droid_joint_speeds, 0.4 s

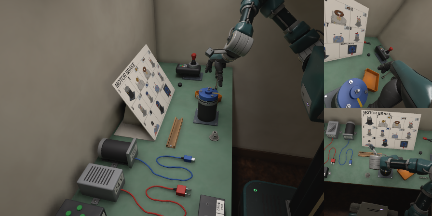R joints 131 22 -115 118 96 -101 143, 448 -76 204, 4 -6 -100, 52 -85 7, 96, tips 15 -12 123, 24 106 124, 6 105 125, -10 40 66, -21 40 59. Torso joints 615. Base. Camera 422 813 682, 24 -77 -59, -96 -26 -4

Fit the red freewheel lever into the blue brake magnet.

[0.03, 0.09, 0.00, -0.02, -0.07, 0.02, -0.17, 0.02, 0.000, 0.022, 0.001, 0.000, -0.013, 0.001, 0.000, -0.011, 0.000, 0.000, 0.000, 0.000, 0.000, 0.000, 0.000, 0.000, 0.000, 0.000, 0.000]
